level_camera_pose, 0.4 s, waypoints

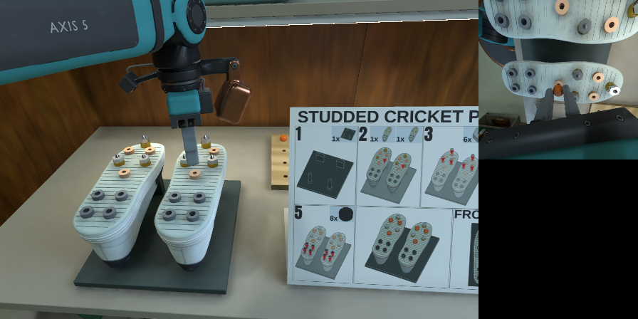R -97 292 461, 2 99 -10, -18 10 98, 20. Base. Camera 478, -3 55 83, 100 5 0
R476573365502599490482510598020 B500500500

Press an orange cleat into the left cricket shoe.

R476576365502599489483511598009
